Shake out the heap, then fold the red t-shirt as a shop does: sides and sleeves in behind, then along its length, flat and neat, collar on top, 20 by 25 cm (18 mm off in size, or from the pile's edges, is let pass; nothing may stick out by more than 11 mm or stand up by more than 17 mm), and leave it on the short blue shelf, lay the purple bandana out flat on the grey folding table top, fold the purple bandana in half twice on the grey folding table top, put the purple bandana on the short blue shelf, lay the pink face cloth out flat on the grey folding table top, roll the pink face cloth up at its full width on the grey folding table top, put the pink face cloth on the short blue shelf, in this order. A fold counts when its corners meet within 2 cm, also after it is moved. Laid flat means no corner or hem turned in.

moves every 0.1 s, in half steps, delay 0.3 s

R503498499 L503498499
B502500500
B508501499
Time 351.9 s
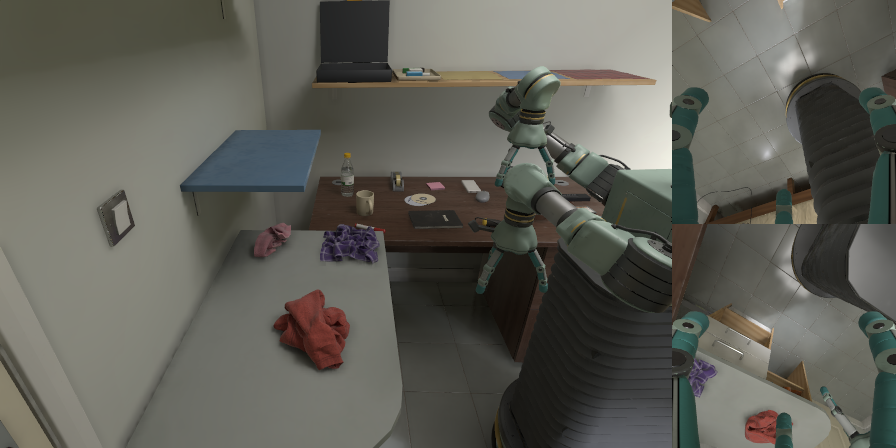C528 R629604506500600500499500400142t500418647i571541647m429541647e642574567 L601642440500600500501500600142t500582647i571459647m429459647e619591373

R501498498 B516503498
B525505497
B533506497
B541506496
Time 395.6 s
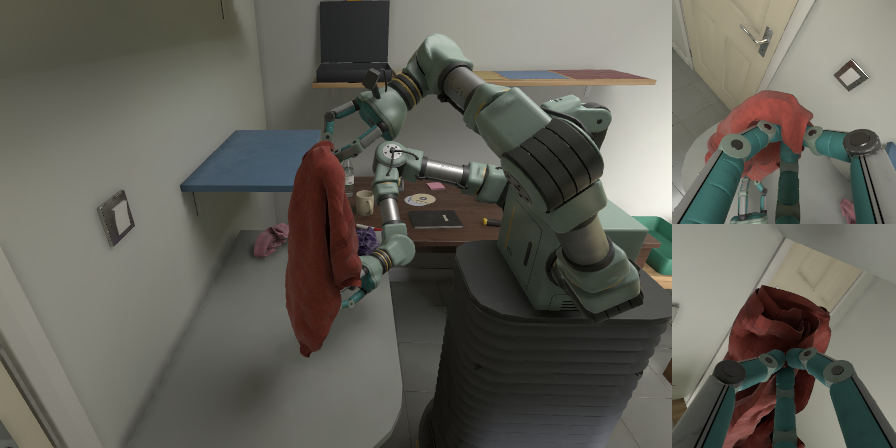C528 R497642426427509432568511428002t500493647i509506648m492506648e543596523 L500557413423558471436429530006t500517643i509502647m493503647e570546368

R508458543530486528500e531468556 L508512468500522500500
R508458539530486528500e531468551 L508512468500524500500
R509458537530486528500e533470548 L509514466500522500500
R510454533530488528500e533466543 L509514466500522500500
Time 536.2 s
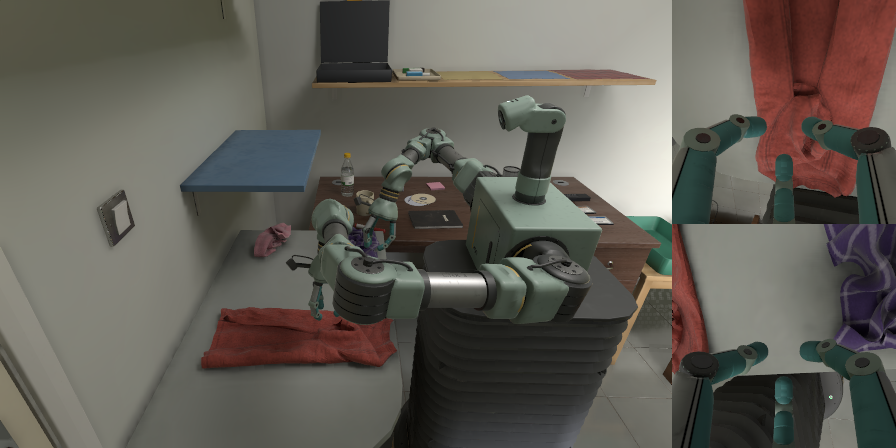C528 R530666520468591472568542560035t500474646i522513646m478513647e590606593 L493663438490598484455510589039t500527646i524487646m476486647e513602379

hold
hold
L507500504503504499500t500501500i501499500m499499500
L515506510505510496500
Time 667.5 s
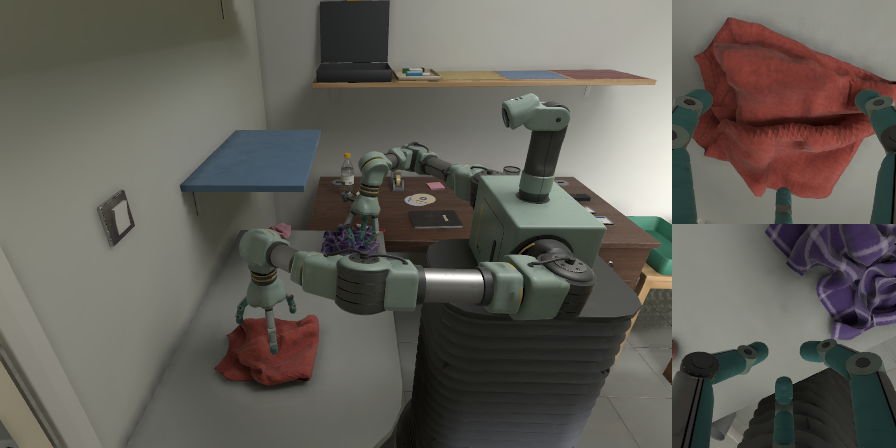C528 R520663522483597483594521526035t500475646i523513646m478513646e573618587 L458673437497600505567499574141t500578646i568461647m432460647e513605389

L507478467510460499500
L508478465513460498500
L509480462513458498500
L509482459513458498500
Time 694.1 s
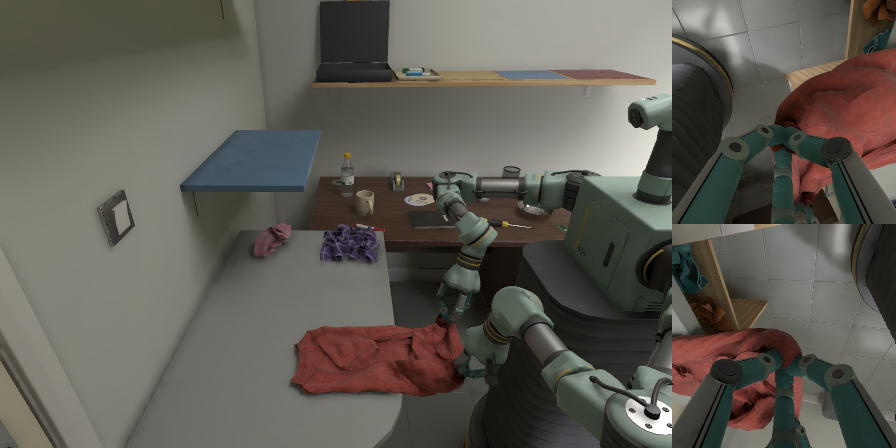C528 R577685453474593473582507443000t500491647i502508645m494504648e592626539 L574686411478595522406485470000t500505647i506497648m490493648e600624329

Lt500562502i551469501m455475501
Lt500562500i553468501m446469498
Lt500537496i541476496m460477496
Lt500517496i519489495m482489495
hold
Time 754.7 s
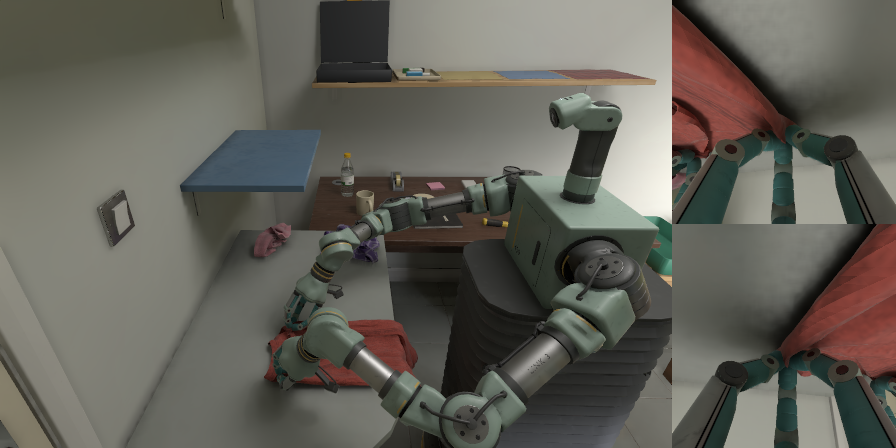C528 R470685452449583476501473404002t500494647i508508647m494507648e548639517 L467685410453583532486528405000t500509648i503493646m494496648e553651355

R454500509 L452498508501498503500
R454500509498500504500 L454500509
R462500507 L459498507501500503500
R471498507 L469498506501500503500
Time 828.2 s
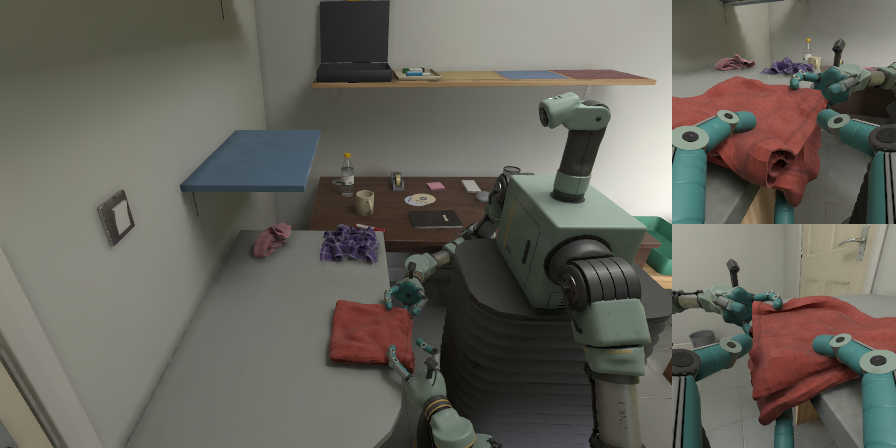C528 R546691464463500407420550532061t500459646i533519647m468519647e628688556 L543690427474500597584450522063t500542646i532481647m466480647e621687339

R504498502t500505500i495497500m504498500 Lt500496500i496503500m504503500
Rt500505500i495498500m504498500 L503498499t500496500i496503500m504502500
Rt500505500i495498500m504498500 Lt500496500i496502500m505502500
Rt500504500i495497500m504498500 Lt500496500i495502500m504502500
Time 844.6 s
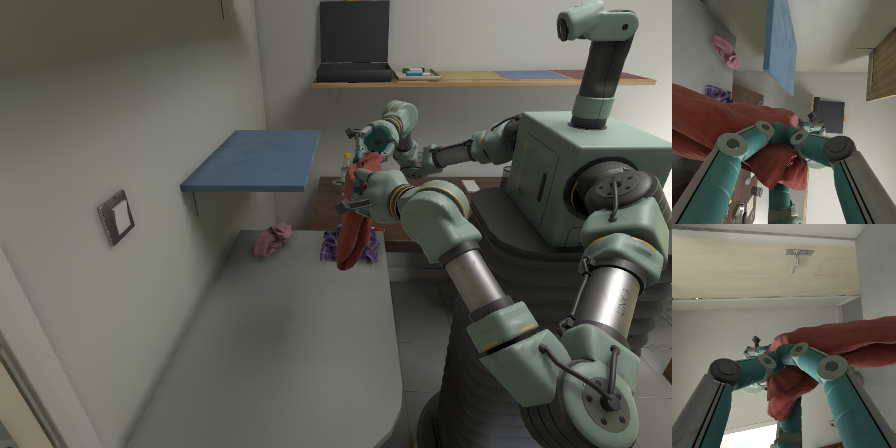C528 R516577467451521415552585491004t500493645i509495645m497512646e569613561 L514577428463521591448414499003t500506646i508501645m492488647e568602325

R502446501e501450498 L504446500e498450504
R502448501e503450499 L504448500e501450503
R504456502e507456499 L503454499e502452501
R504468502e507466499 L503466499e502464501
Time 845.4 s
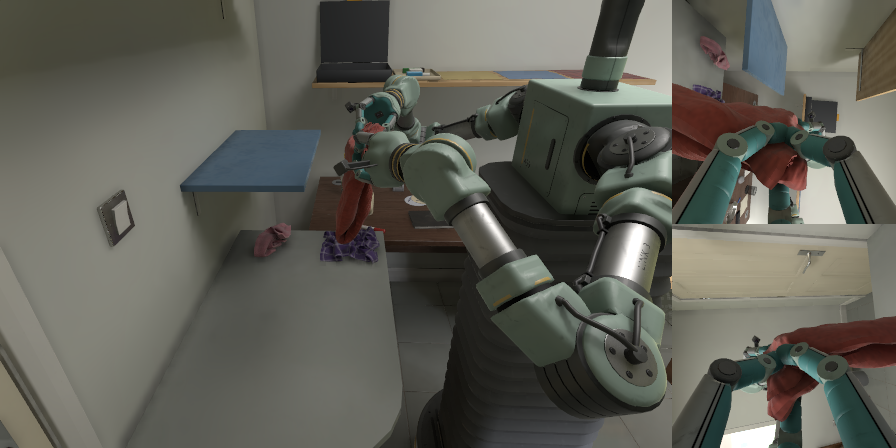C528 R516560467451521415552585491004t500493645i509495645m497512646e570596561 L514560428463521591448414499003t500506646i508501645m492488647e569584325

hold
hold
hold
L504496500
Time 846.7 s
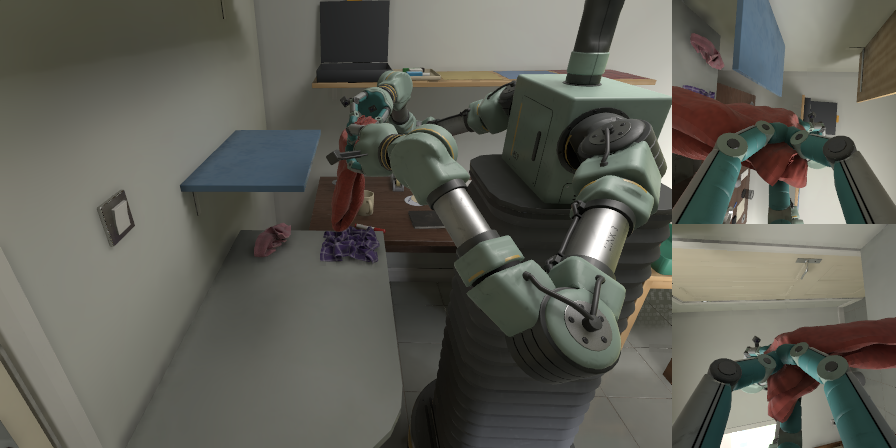C528 R513560482451521416552585491004t500493645i509495645m497512646e568596577 L510560443463520591448414498003t500506646i508501645m492488647e564584341

B517449500
B513458499
B509470500
B505484500
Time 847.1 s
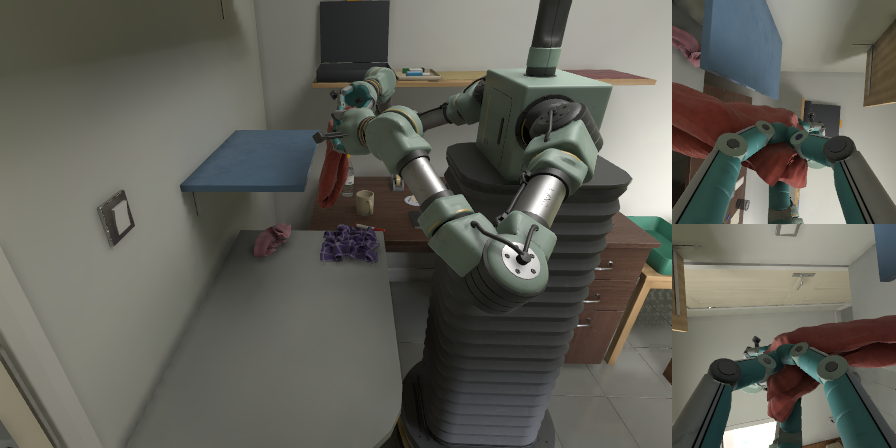C528 R506560509451520415552585491004t500493645i509495645m497512646e560595602 L503560470463521591448415499003t500506646i508501645m492488647e559584366

hold
hold
hold
hold
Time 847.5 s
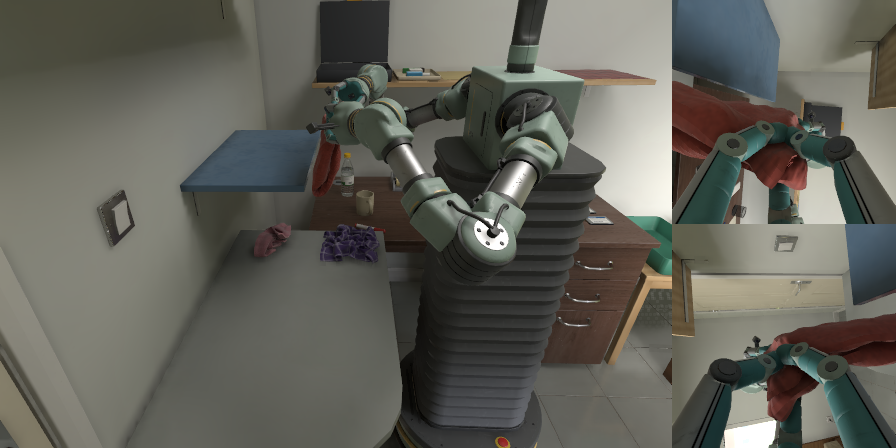C528 R503560523451520415552585491004t500493645i509495645m497512646e557595615 L500560485463521591448415499003t500506646i508501645m492488647e556584379

hold
hold
hold
hold
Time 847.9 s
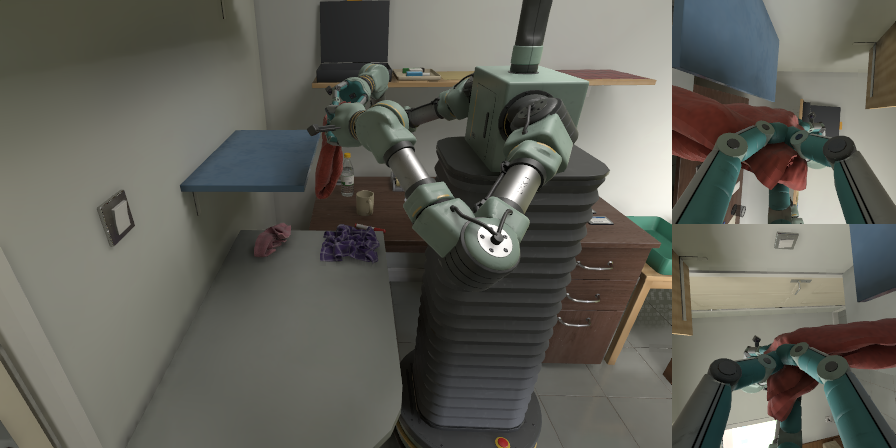C528 R503560520451521415552585491004t500493645i509495645m497512646e557595615 L501560481463520591448415498003t500506646i508501645m492488647e556584379

hold
hold
hold
hold
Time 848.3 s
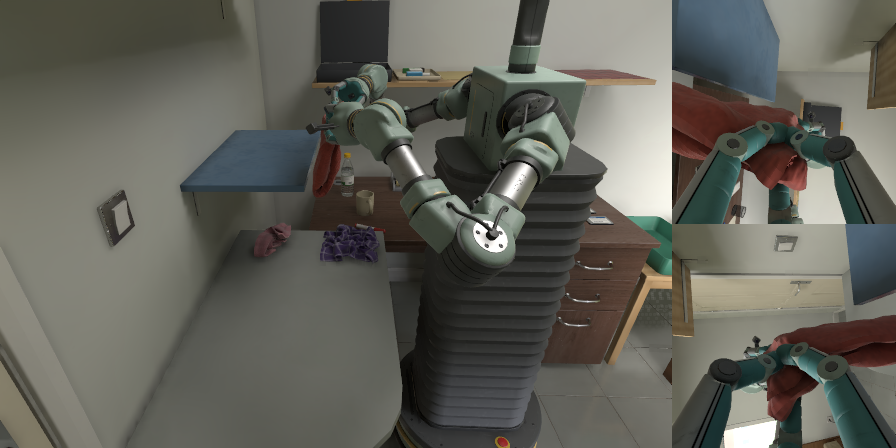C528 R503560522451521415552585491004t500493645i509495645m497512646e557595616 L500560483463521591448415499003t500506646i508501645m492488647e555584379

hold
hold
hold
hold
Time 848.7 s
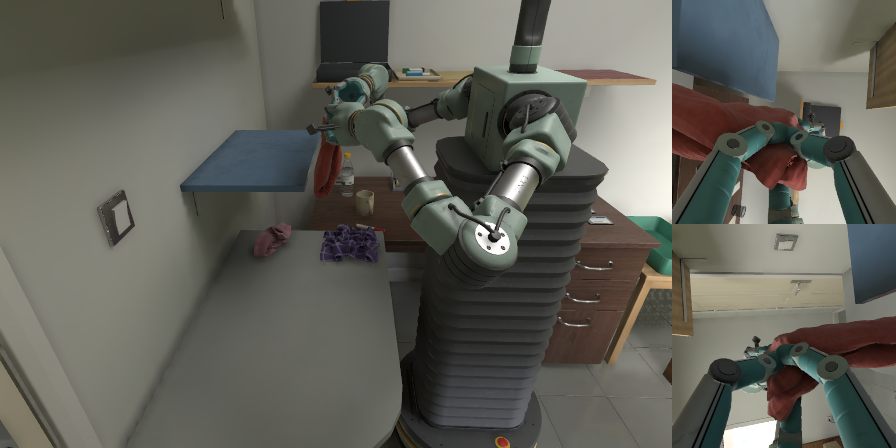C528 R503560521451521415552585491004t500493645i509495645m497512646e557595616 L500560482463520591448415498003t500506646i508501645m492488647e556584379

hold
hold
hold
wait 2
R503502511 L503502511
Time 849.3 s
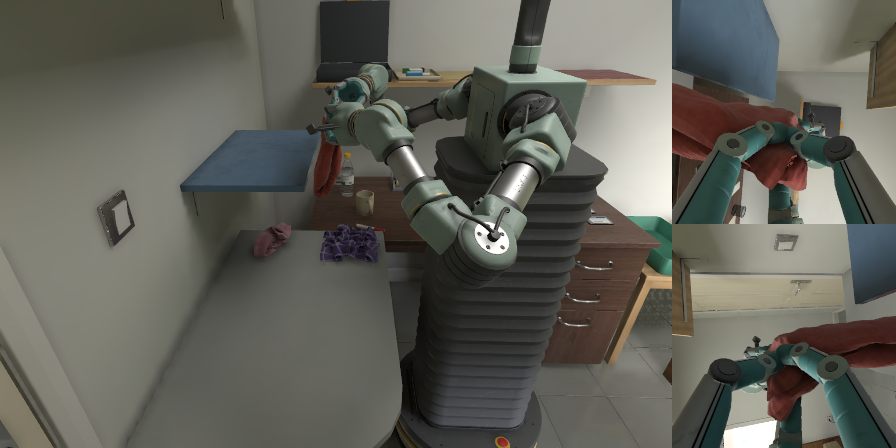C528 R503560521451521415552585491004t500493645i509495645m497512646e557595616 L500560483463521591448415498003t500506646i508501645m492488647e556584379

R502506522 L502506522
R498514538 L500512537
R494518549 L496516548
R488522555 L494520556
R485522558 L489522558
R481522556 L485522556
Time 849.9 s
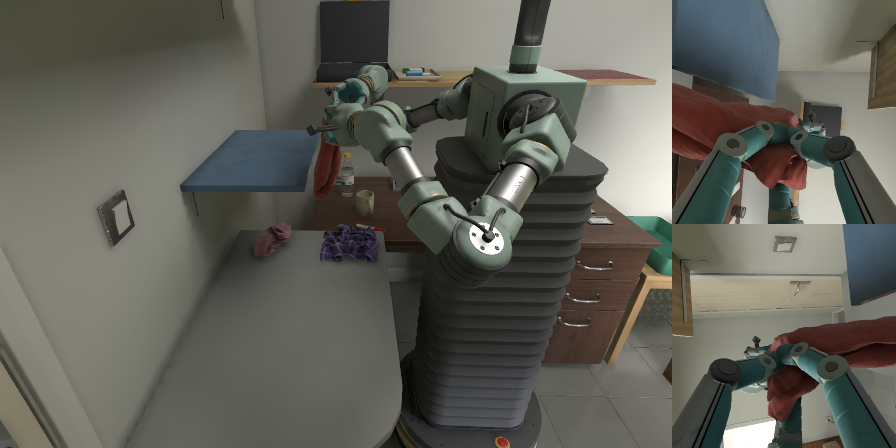C528 R503561524451521415552585491004t500493645i509495645m497512646e559596617 L500561485463521591448415498003t500506646i508501645m492488647e554585381

R478522552 L483522552499498497500
R473520549498504492500 L478522549500496491500
R470520547495506484500 L472520546502494483500
R464516544495508477500 L465518543504492477500
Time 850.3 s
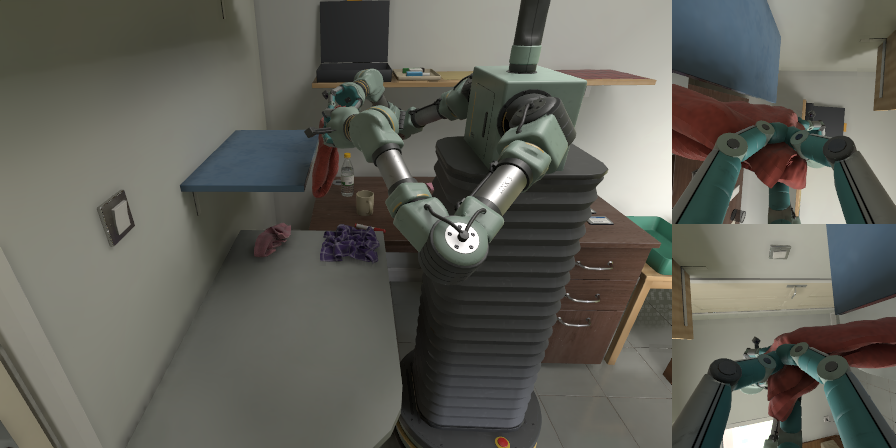C528 R500565532451521415552585491004t500493645i509495645m497512646e566597622 L499564494464521591448415499003t500506646i508501645m492488647e548588388

R458516539496508475500i467492476 L459516537504492475500
R452514529494510474500 L452514529504490472500
R448514520493510471500 L448514520503490470500
R447514510492512468500 L444512511504488468500
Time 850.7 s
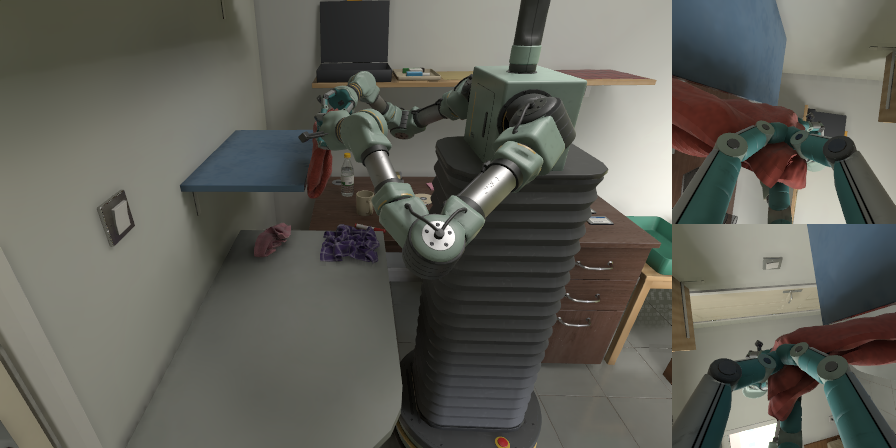C528 R495569541450522416557581488004t500493645i509495645m497512646e569597624 L493569503463523590441419496003t500506646i508501645m492488647e542591396

R443512503492512468500 L443512503504488468500
R443510501492514468500m524475476 L443512501504488468500
R442510502492514468500 L443510501504488468500
R443510503493514467500 L444510502505486466500
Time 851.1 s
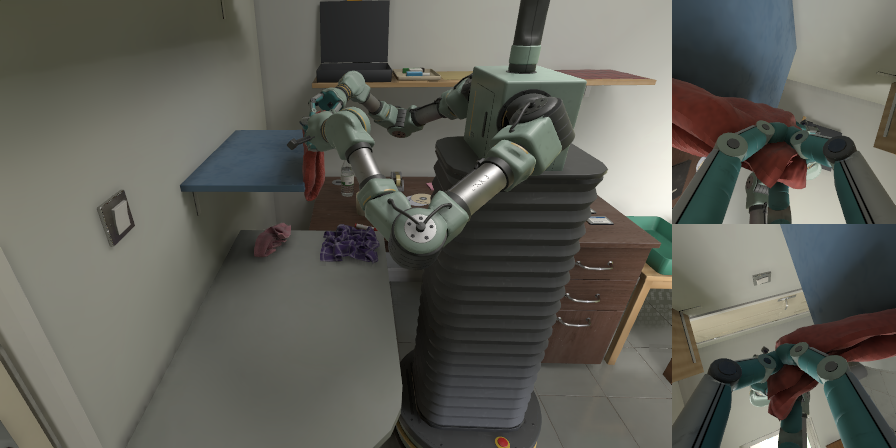C528 R486572546450527418569570481004t500493645i509495645m498512646e566595623 L484572508462527588429430491003t500506646i508501645m493488647e537591403

R446512503491516466500 L446512503504484463500
R448514504492518464500 L449514502504482463500
R449516502490520465500 L449514502504482463500
R451516503491520463500 L449516502507480463500
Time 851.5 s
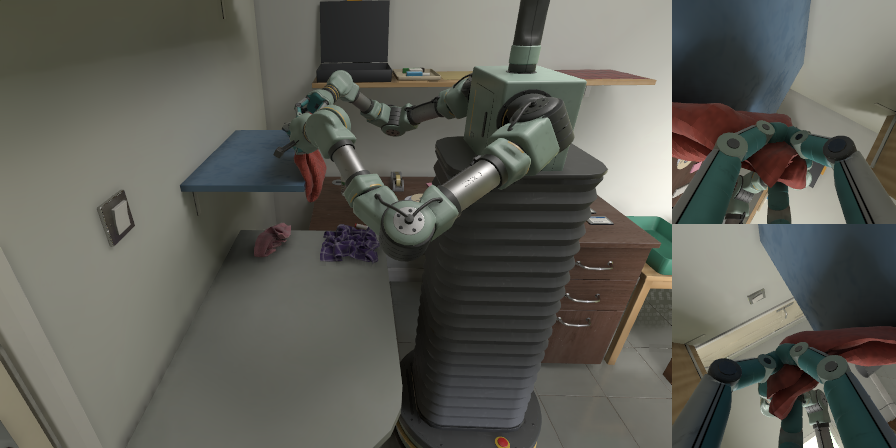C528 R476575546450533420579554472004t500493645i509494645m499513646e559593619 L474575508462533586418445484003t500507646i508502645m493488647e533590408

R449518502490520465500 L449516502507480463500
R451518503491520463500m522475477 L452518501507480463500
R451518503490520465500 L452518501505480462500
R451518503491520463500 L450518500504480463500
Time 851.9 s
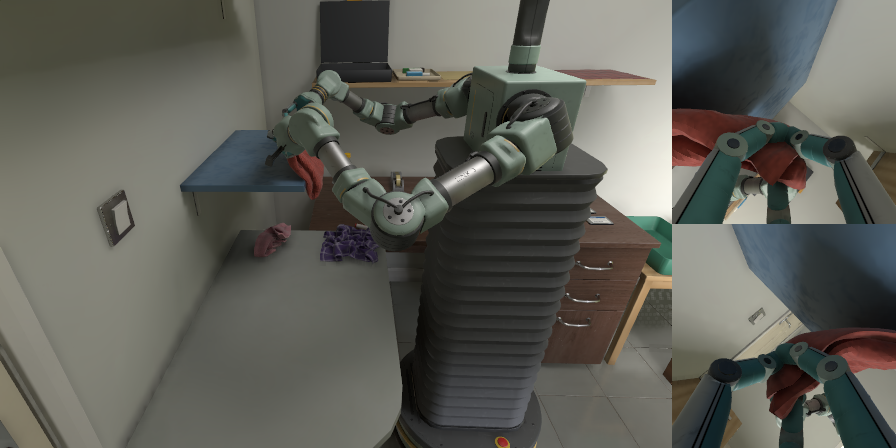C528 R466578547449539423585535461005t500493645i509494645m500513645e553590615 L465578509461539583410465475003t500507646i508502645m494487647e530588413

R449518502491520466500 L449520502504478463500
R446518503493522467500 L447520501503476465500
R446520503495524468500 L446520503502476467500
R446520503494524469500 L446520503501476469500
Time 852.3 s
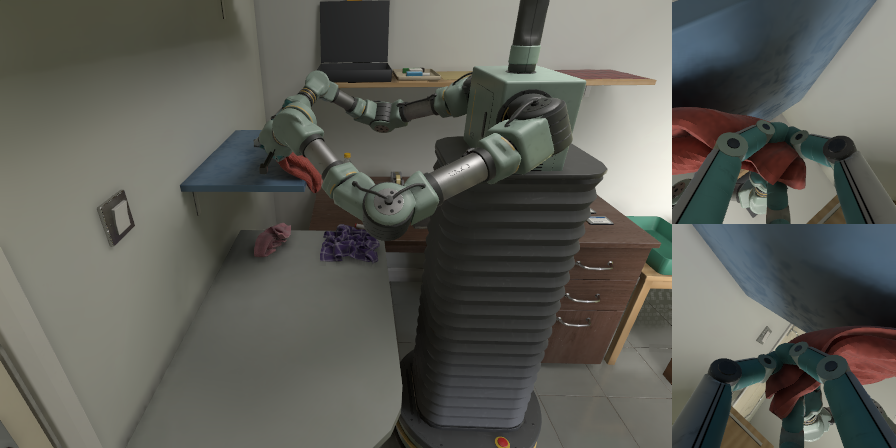C528 R457582548450545426586513450005t500493645i510494645m500513645e547586610 L456582510461545580408487463004t500507646i508502645m494487647e526585419

R448522504495524468500 L446520503503476470500
R449522502494526469500 L449522502503474470500
R451520503492526468500 L452522501504474468500m526526475
R456522501492526468500 L456522501504474468500
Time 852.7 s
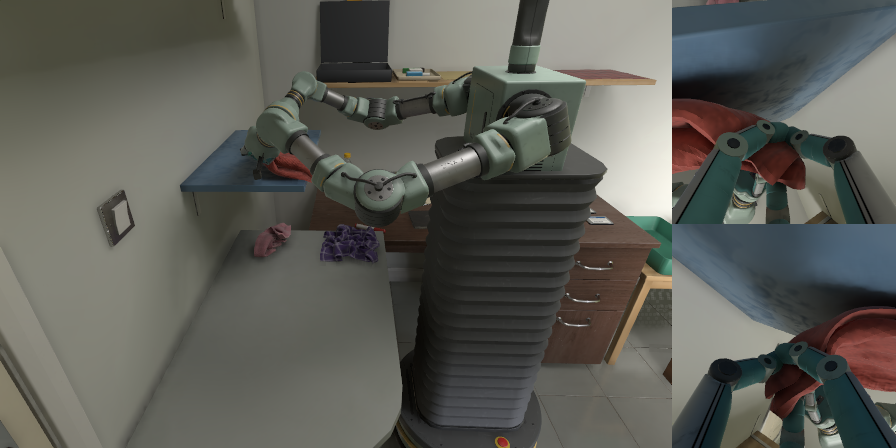C528 R447586548450552431579495439005t500493645i510494645m501513645e541582604 L446586510461552576413505451004t500507646i508502645m495486647e523581427

R461522501489526469500 L459520500506474469500
R468518501491524475500 L468518501505476473500
R477514501493520480500 L476514498504480480500
L489508499502488488500
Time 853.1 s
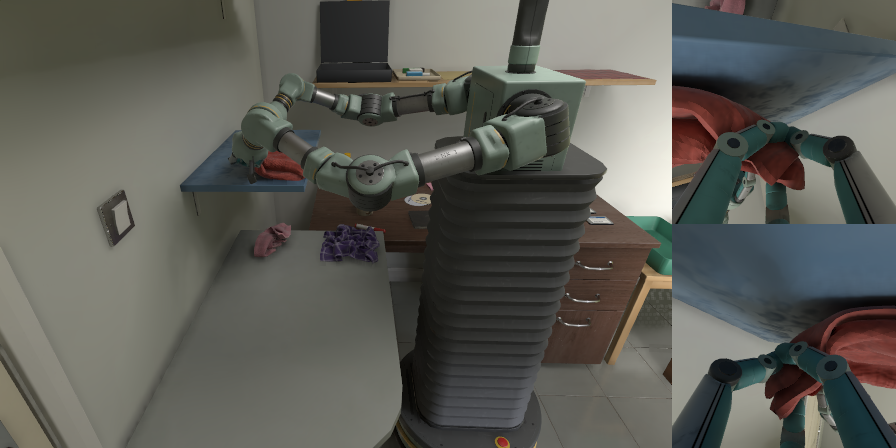C528 R438590549451558435567477429005t500493645i510494645m502513644e535576596 L437590511461558571423522440004t500507646i509502645m496486646e520577435

R498500499
L504498497501498498500
hold
hold
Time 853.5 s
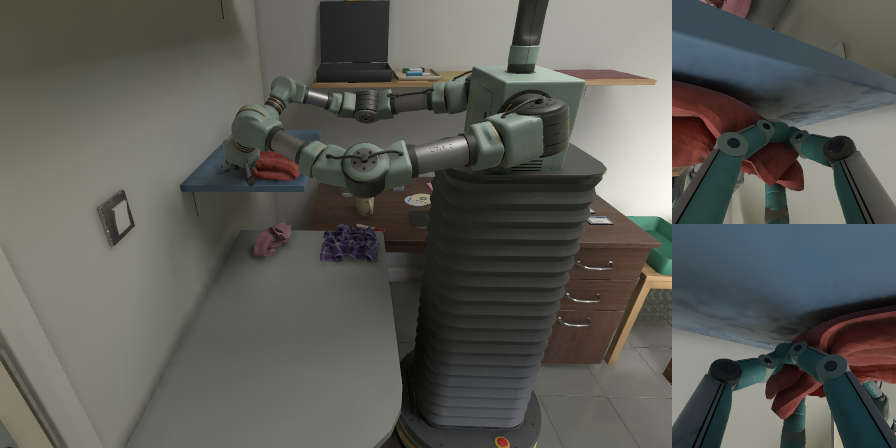C528 R433594549451561438555466424005t500493645i510493645m503514644e532572590 L432594511461562568435534432004t500507646i509502645m496486646e518573442

hold
hold
hold
hold
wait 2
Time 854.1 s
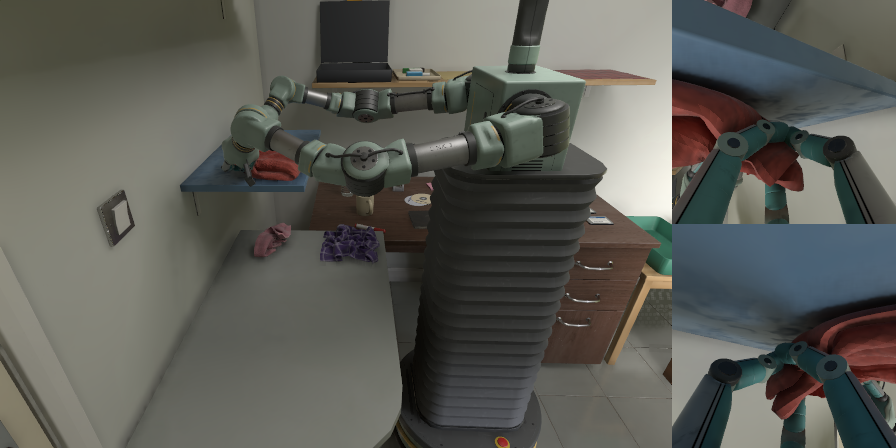C528 R433594549451562438554466423005t500493645i510493645m503514644e531572590 L431594511461562568436534432004t500507646i509502645m497486646e518573442

hold
R506498501
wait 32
R505500498495504493500 L505498496505496491500
R505504498489508483500 L503502495510492482500
R505506498483512477500 L504506493513488475500
R505506498483512477500 L503506495515486476500
R505504498486508483500 L505504496511490483500
L505500496
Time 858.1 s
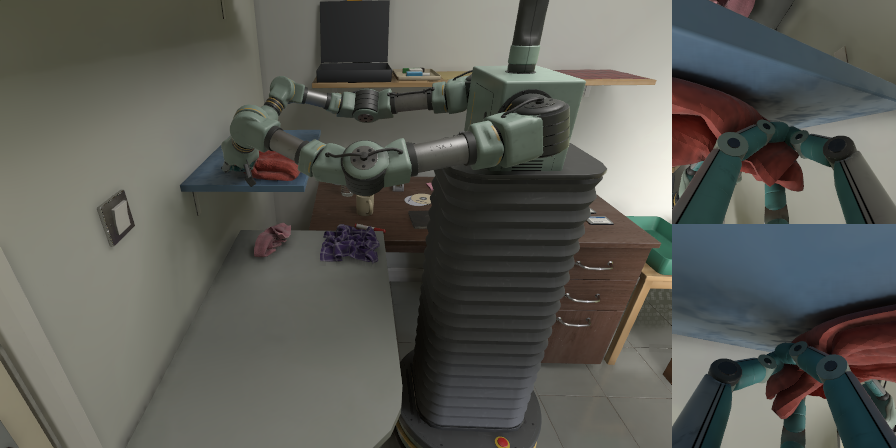C528 R433594549452562438553463423006t500493645i510493645m503514644e531571589 L431594511462562569437537432004t500507646i509502645m497486646e518572443

R507498499497502496500 L506498497502498496500
hold
L506496497
hold
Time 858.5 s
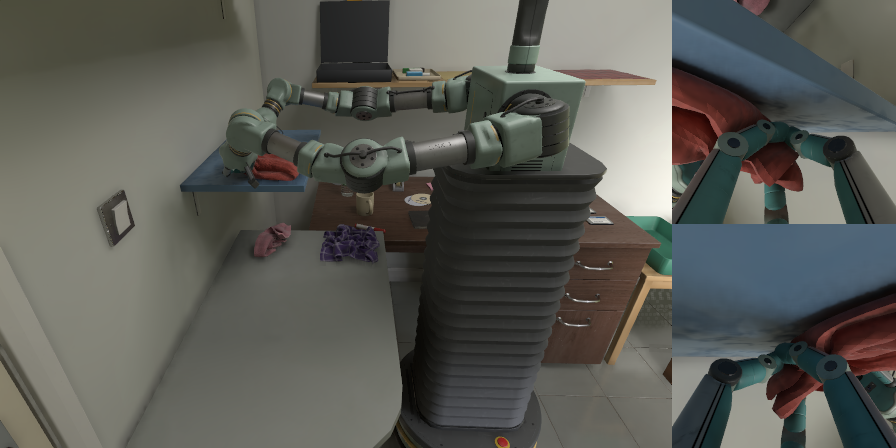C528 R432596549456561435543451424006t500493645i510493645m503514644e529569586 L431595511465561571447549431004t500507646i509503645m497485646e518572445

R509496500503496504500t500519487i469492477m518476480 L505496496498502504500t500477485i470510478m524525477
R509494500508488514500t500509493i479498486m507482489 L506492494493512512500t500488491i481504487m513519486
R511492501515482519500t500493499i498508497m490492499 L507492492489518519500t500506498i499493498m495508497
R511492501513486518500t500485502i510515502m479499503 L508492493490516518500t500513499i511487501m485502500
Rt500484502i512517502m477498503 L508494493t500516501i512485502m483503501
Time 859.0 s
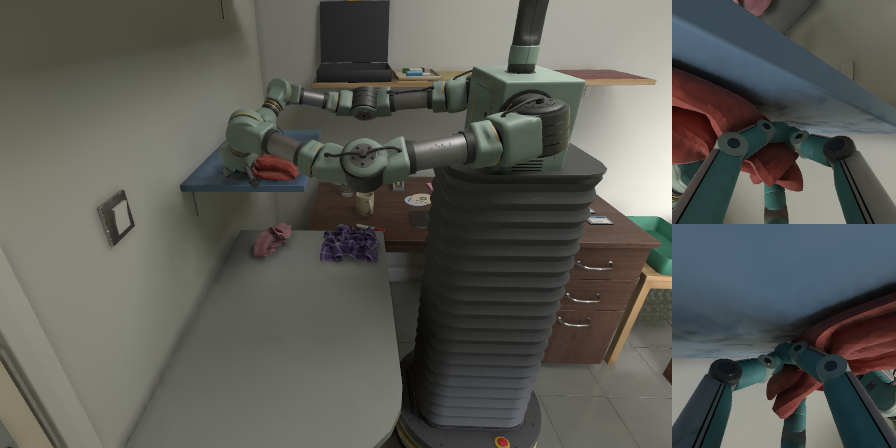C528 R432596549456562435542450425006t500493645i510493645m503514644e529569586 L431596511465561571447550431004t500507646i509503645m497485646e518572445

Rt500487502i511518503m481498502 Li512485503m485504501
Rt500496500i508514501m490499500 Lt500505501i509490501
Rt500501500i504508501m499500500 Li502498500m499500500
Ri498499499m504500499 Lt500499500i498502500m503499500
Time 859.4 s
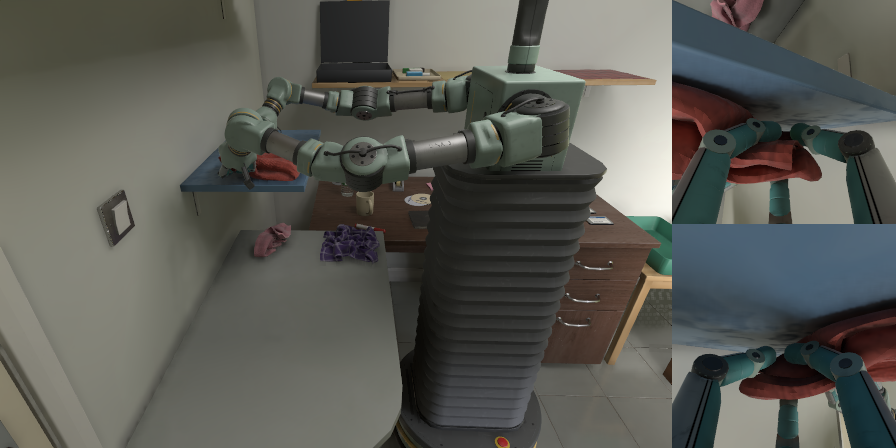C528 R433595550456562435552459425021t500480646i516504646m486512646e530569587 L431595510466562571438541433021t500519646i516493645m485487646e518571444

Rt500506498i490491497m511496497 Li497503500
Rt500511495i483487493m516492493 Li498502500
Rt500512495i484489493m515492493
Rt500506498i492495496m508496497
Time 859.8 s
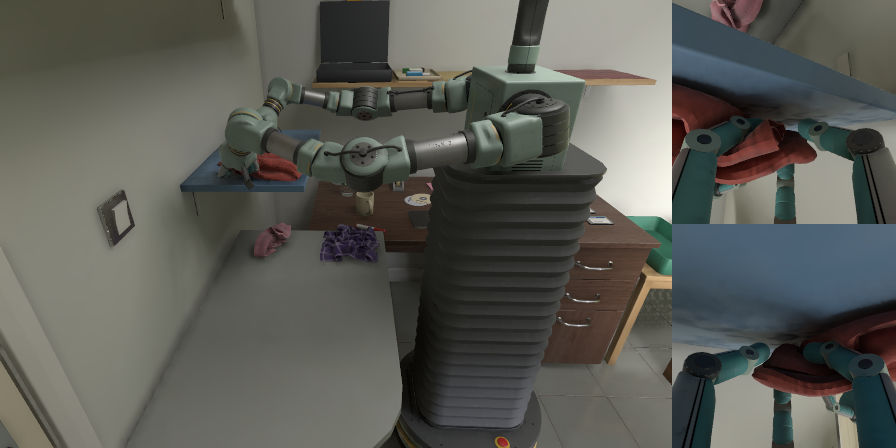C528 R433595550456562435553459425035t500476646i523516647m477511646e530569587 L431595510466562571437541434034t500524647i522486646m478489647e518571444

Rt500501501i498500500m502500500
Rt500498502i501501502m500501501
Ri502502502m499502501
Rt500498501m499502501 L505496498
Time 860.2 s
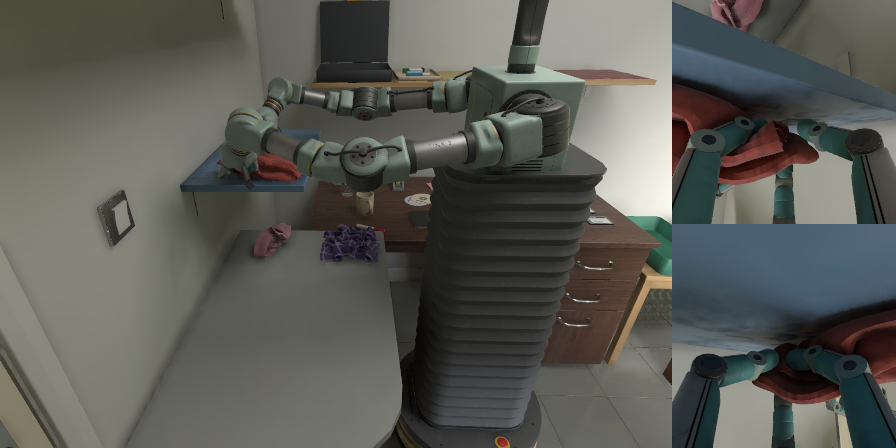C528 R433595550456562435553459425010t500486643i511505642m489505643e530569587 L431595510466562571437541434030t500523647i520488646m480489647e518571444

Ri501502501m499501501
Ri502501501m499501501
R511496497t500499501i502501501m499501501
R512494495m499501501
R511496497t500499501i501501501m499501501
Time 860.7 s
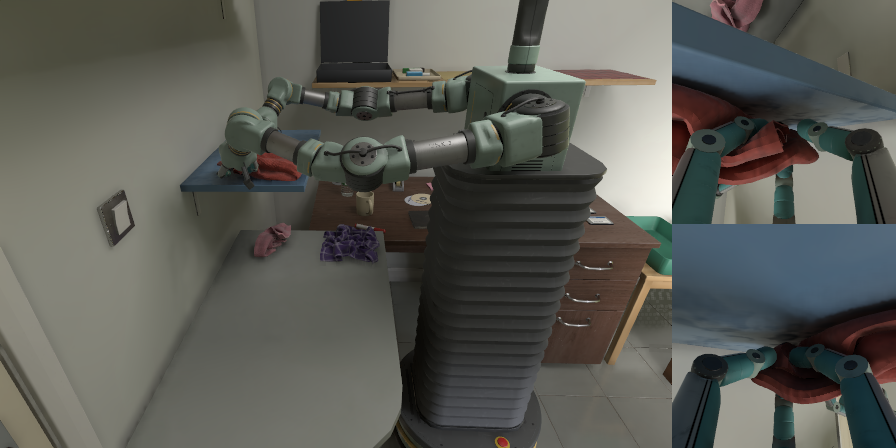C528 R433595550456562435553459425015t500483645i513507644m487508645e530569587 L431595510466562571437541434030t500523647i520488646m480489647e518571444

hold
hold
hold
hold
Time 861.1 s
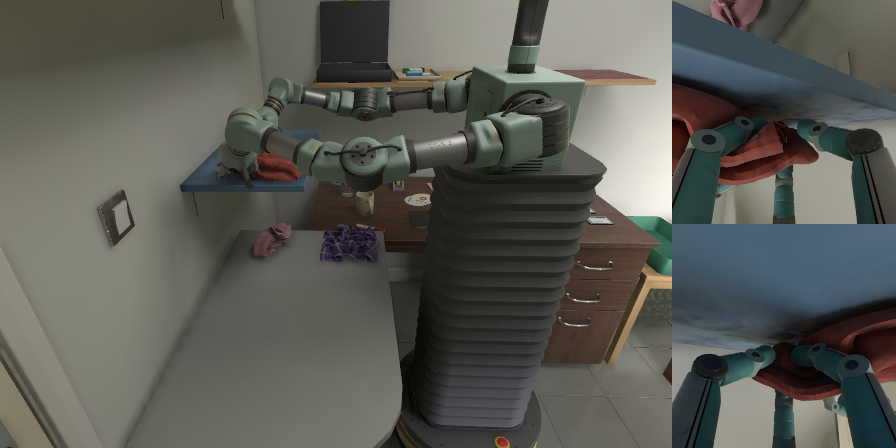C528 R433595550456562435553459425019t500482646i515508646m485509646e530570588 L431595510466562571437541434030t500523647i520488646m480489647e518571444

R507496504501500503500 L506496494499500502500
R506494510504500505500 L505496487497500505500
R505494521507500508500 L504496477496500511500
R502494526509500512500 L503496470494500515500
R503494531510500515500 L503494465493498517500
R504494534510500515500 L504494463491498516500
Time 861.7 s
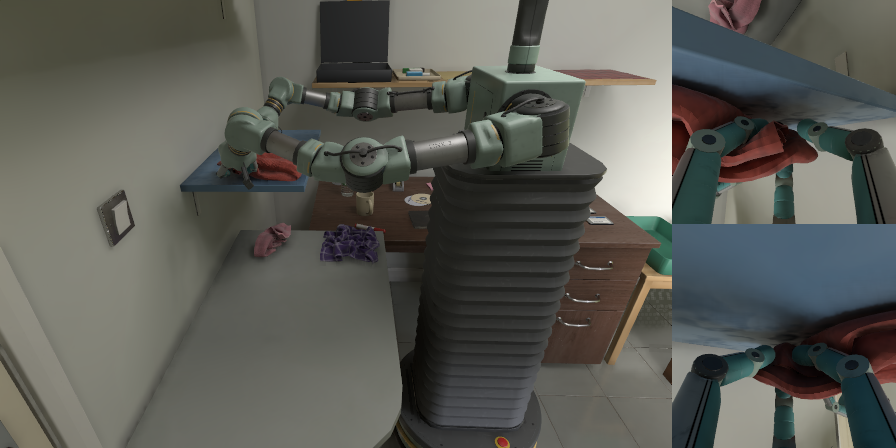C528 R433595551455562436553461425020t500481646i515509646m485509646e531570589 L431595509465562570437539433030t500523647i520488646m480489647e518571443

R508492536510502515500 L504494463491498516500
R509492534509502512500 L504492463491498513500
R510492535509502509500t500496500i504503500m495502500 L504492463492498511500
R510490533509502509500e506506510 L506490464492498510500
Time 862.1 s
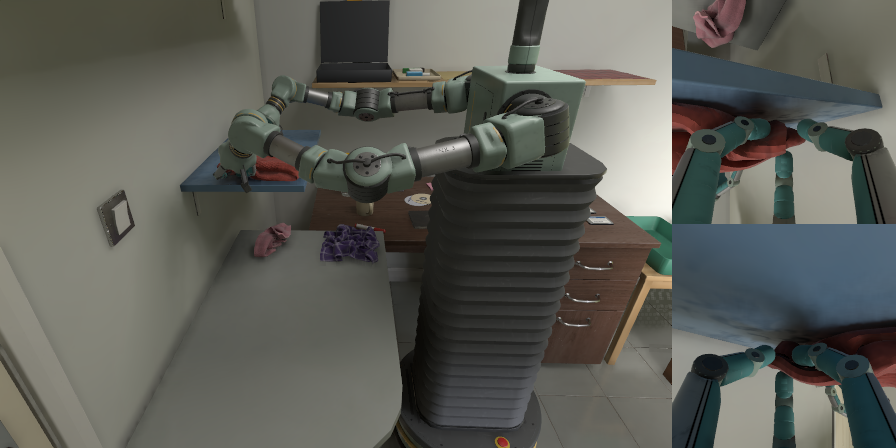C528 R433594556451562439556469423020t500481646i515509646m485509646e532571593 L430595504459561567434532431030t500523647i520488646m480489647e519574437

R512486532507502508500 L508486465495498509500
R514482528504504505500 L509482466497498505500
R518476526 L512476470498496504500
R518472521502504501500 L514474474
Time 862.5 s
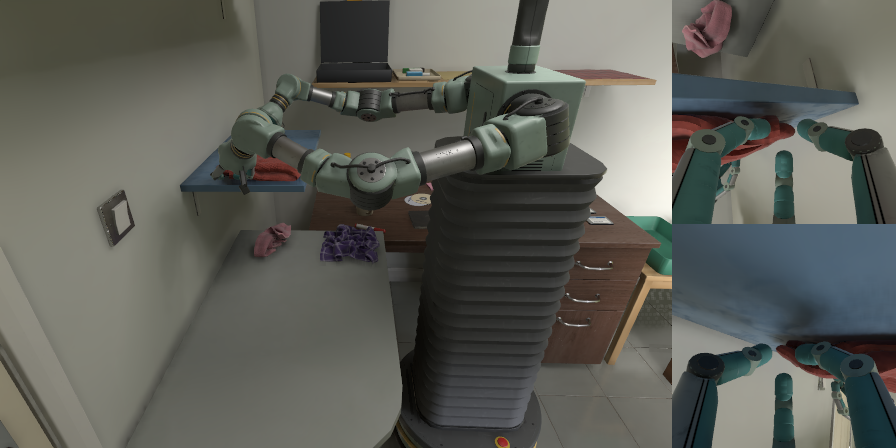C528 R434593563445562443557477421027t500478646i518511646m481510646e535573597 L430594497453562564433523429030t500523647i520488646m480489647e520575431

R516474516 L515474481
R515478510 L512480486500498500500
L509486491
R506492501
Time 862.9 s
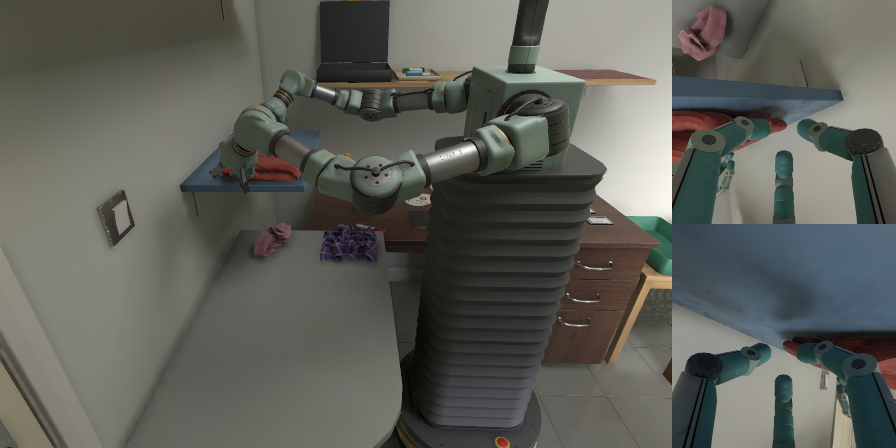C528 R436590567443562445555479419029t500478646i519511646m480511646e537574601 L431590492451561562434520428030t500523647i520488646m480489647e521575426

hold
hold
hold
hold
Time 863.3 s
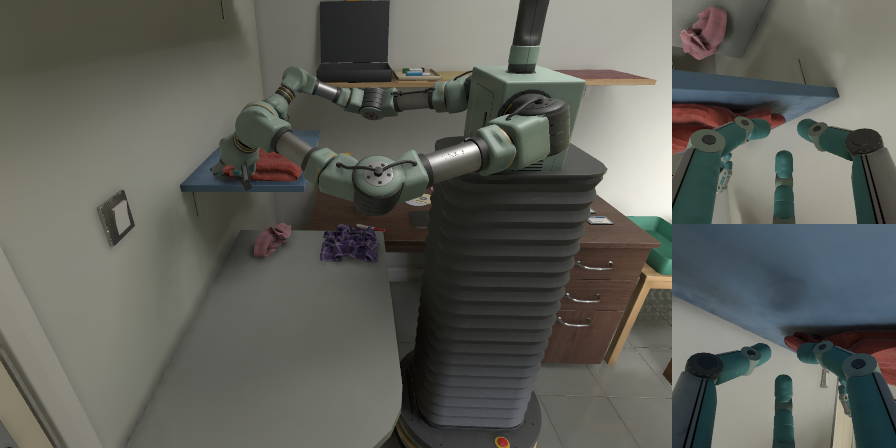C528 R437588568443562446555480419029t500478646i519512646m480511646e538573603 L432588491451561562435520427030t500523647i520488646m480489647e522574424

hold
L505496498
R503498499
hold
L505498498
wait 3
